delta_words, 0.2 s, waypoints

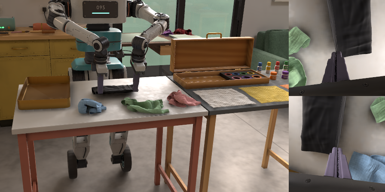R -208 568 1597, -6 97 22, 25 23 -94, 2. L -30 567 1645, -6 97 22, -25 -23 94, 2. Base. Camera 618, 1 35 94, 100 -3 0

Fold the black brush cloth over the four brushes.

R down 12 away 1 tipaway 1 close 2 L down 12 away 1 tipaway 0 close 2 B500500500
